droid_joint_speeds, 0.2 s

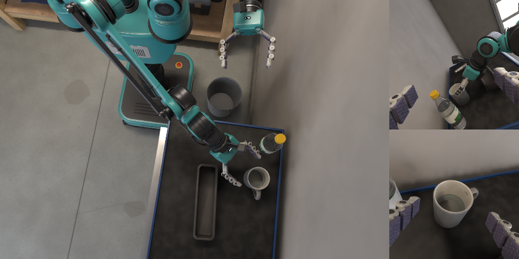R joints -52 60 125 12 38 165, 546 530 121, 39 70 -60, 87 -48 0, 104. L joints 93 -1 149 82 90 72, 269 457 325, 99 6 -14, 1 -95 -31, 116. Torso joints 302. Camera 616 357 1067, -19 -3 -98, -14 99 0

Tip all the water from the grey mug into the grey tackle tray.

[0.00, -0.01, -0.01, 0.00, 0.00, 0.00, 0.10, 0.00, -0.02, -0.03, 0.00, 0.00, 0.00, 0.00, -0.006]
